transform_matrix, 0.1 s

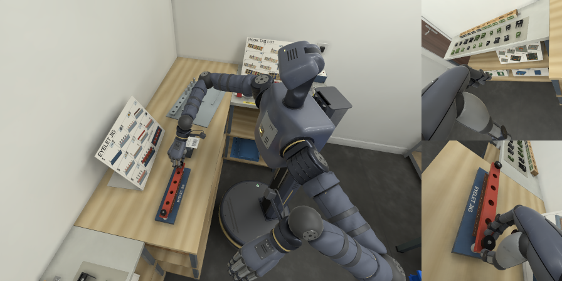R 498 -79 81, 0 0 -100, 57 82 0, 22, tips 15 27 125, 24 64 126, 6 64 126, -10 40 66, -22 39 60. L 328 442 316, 0 0 -100, -97 -26 0, 96, tips 15 12 123, 21 -106 124, 4 -106 125, -13 -107 122, -28 -104 102. Base. Camera 475 560 990, -13 -64 -76, -98 17 2
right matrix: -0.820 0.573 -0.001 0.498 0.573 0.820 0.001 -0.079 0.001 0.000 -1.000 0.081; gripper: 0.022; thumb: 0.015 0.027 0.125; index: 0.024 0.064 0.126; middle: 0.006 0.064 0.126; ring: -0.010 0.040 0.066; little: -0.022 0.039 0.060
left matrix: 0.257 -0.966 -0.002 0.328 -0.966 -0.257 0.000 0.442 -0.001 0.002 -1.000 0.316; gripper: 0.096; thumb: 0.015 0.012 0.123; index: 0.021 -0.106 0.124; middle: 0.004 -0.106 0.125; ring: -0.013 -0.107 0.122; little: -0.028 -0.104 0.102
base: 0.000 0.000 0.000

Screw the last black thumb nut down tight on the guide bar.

right matrix: -0.820 0.573 -0.002 0.497 0.573 0.820 0.000 -0.080 0.002 -0.001 -1.000 0.081; gripper: 0.005; thumb: 0.018 0.052 0.115; index: 0.022 0.053 0.121; middle: 0.005 0.054 0.120; ring: -0.010 0.040 0.063; little: -0.021 0.040 0.058
left matrix: 0.257 -0.967 -0.002 0.327 -0.967 -0.257 0.001 0.442 -0.001 0.001 -1.000 0.316
